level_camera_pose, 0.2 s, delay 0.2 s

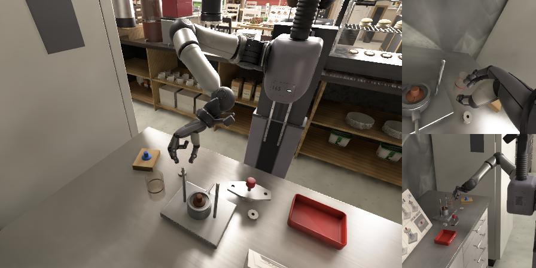R -41 391 411, -8 88 -46, -98 -16 -12, 27, tips 12 20 105, 20 59 106, 5 59 105, -8 34 55. Base. Camera 510, 1 59 80, 100 -2 0
R490598353492588454402484488027t500500500i500500500m500500500r500500500 B500500500

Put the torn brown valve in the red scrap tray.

R499599348480579442402488518027i500499500m500499500r500500499
